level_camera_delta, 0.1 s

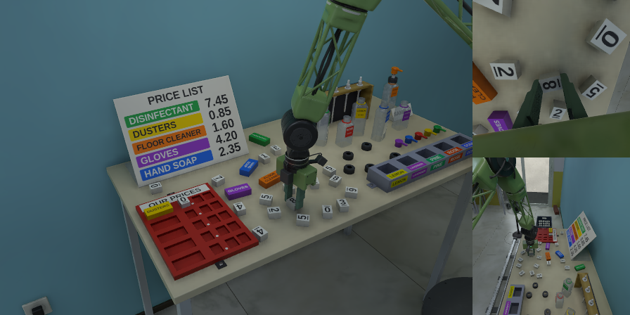R 152 708 891, 0 100 0, 61 0 -79, 33. Base. Camera 1540, -1 52 85, 100 2 0

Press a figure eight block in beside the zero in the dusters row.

R500500500500500500467
